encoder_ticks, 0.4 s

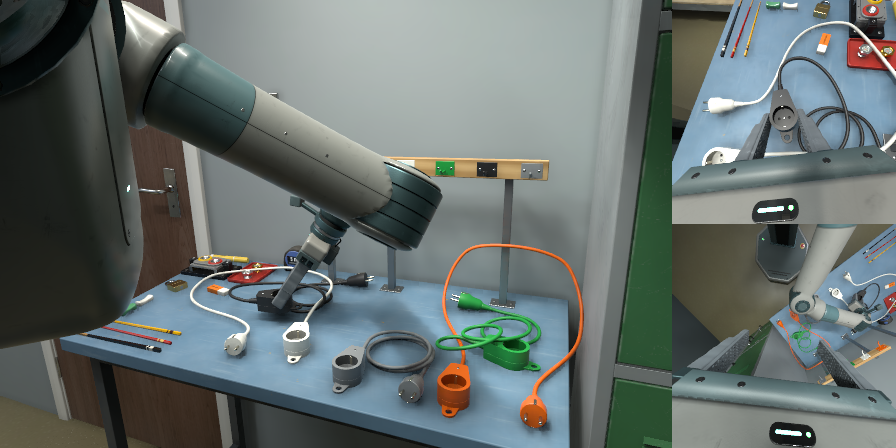R joints 117 0 -74 75 -66 111 -96, 513 102 637, 0 0 -100, 0 100 0, 128. L joints 58 -15 94 95 88 69 77, 372 563 55, -49 29 -82, 49 87 2, 49. Torso joints 866. Camera 149 -390 494, 33 90 -28, 93 -36 -5
3385,2044,1209,2906,1299,3309,959,128,2711,1878,3114,3126,3049,2837,2924,49,866

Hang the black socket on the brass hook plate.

3385,2044,1209,2906,1299,3309,959,128,2801,1854,3112,3333,3177,2831,2923,39,866
